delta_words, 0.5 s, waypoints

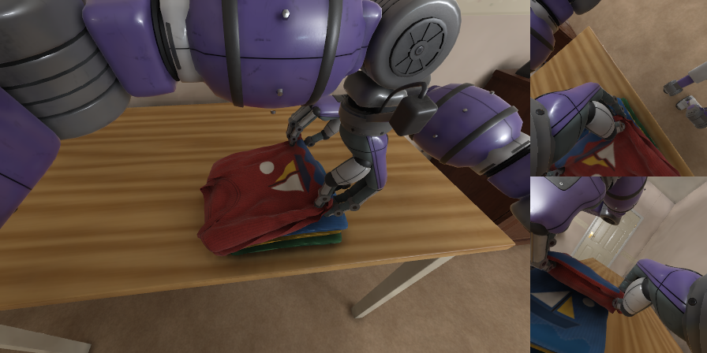R 74 263 362, -57 82 -7, -81 -58 -9, 4, tips 15 42 122, 16 62 125, 4 60 125, -12 55 122. L 93 263 203, -57 82 -6, -81 -57 -9, 2, tips 15 -42 122, 25 -57 124, 4 -61 125, -13 -56 122. Base. Head -6 45. Camera 376, 0 71 71, 100 0 0

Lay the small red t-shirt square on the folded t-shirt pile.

R right 21 down 16 away 3 tipleft 3 close 4t506535479i504475489m501487494r500500500 L right 21 down 15 away 2 tipleft 3 close 2t506466480i494520490m500513494r500501499 B500500500
